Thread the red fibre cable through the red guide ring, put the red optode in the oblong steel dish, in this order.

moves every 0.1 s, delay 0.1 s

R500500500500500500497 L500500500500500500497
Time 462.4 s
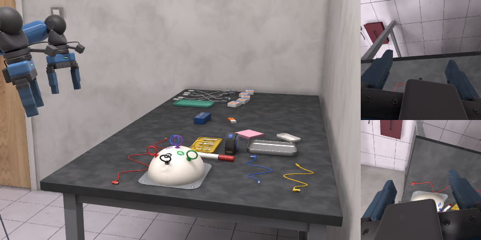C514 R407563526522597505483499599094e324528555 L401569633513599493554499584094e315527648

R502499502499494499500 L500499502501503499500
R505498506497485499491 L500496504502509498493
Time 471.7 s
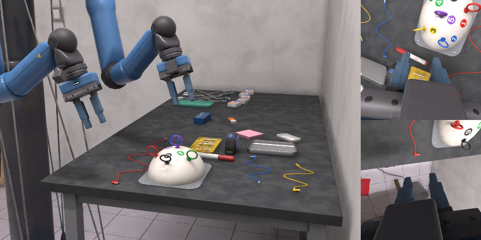C514 R446573526537591482593462499030e361557567 L505565563527591469407533517038e445554631

R500513500e503520499 L500513500e503519497
R500506500e503512499 L500506500e502511498
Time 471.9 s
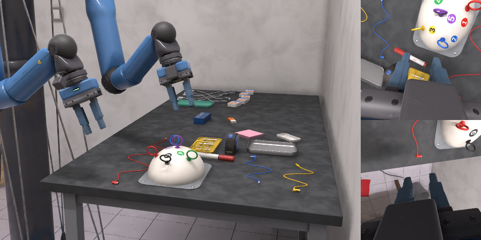C514 R446577526537591482593462499030e361562566 L505570563527591469407533517038e445558631

R500501501
L500500500
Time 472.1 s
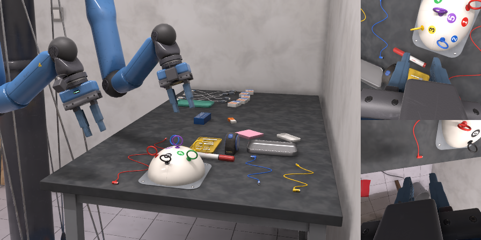C514 R446578525537591482593462499030e362565566 L505570562527591469407533517038e445561630

hold
hold
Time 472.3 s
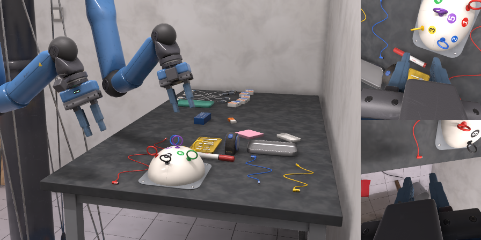C514 R446578526537591482593462499030e362564566 L505570563527591469407533517038e445561630

R504506500502501503500
R510513501504502506497
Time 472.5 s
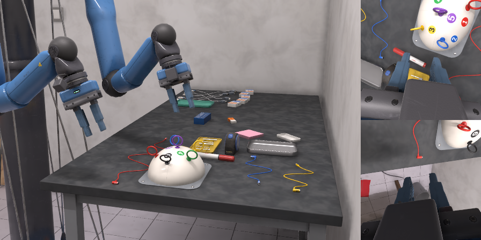C514 R446578526536591482593463499030e362564566 L505570563527591469407533517038e445561631

R515519502505503509500
R518524503506504511500
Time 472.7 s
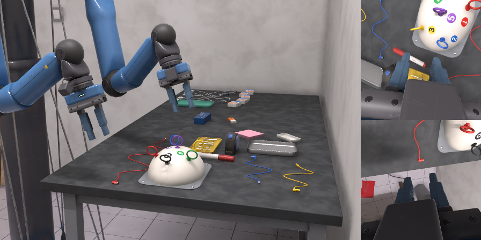C514 R448581526533593484594466497030e365564565 L505570563527591469407533517038e445561631

R519527504507504512500
R518528504508504513497
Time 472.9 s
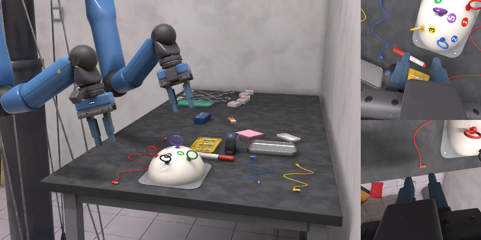C514 R453588527522597489597477491027e371563562 L505571563527591469407533517038e445561631

R514528503507504513500
R509527502506504511500
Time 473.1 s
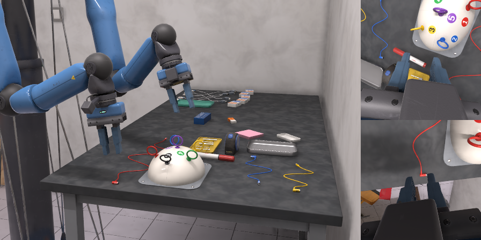C514 R456593527514599493598485488024e378562560 L505571563527591469407533517038e445561631

R504524502504503508500
R500521501502502505500
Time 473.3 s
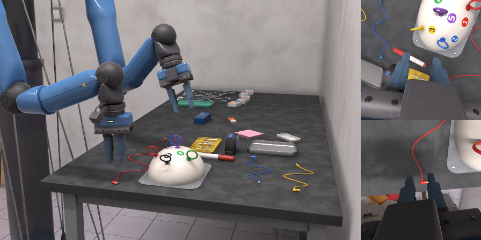C514 R459600528503600499599497484024e384560558 L505571562527591469407533517038e445561631

R499518501501501502500
R499514500
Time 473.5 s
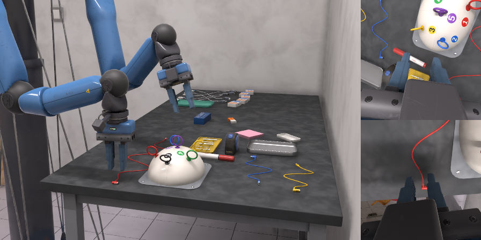C514 R459604528500600499599500483024e385560557 L505571562527591469407533517038e445561631

R500507500
hold
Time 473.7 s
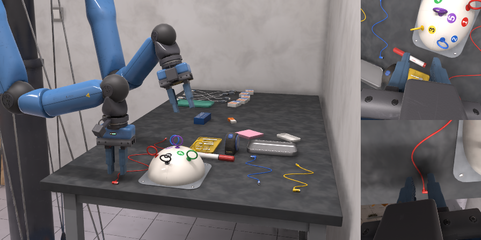C514 R459607528500600500598500483024e385560557 L505571563527591469407533517038e445561631

hold
R500500500
R500502500
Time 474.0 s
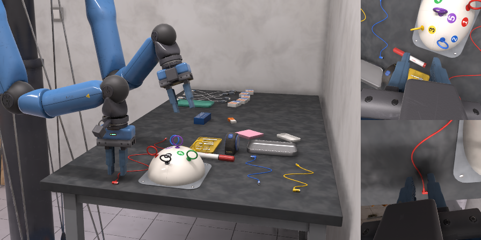C514 R459608528500600500598500483024e385560557 L505571563527591469407533517038e445561631

R500503500
R500504500
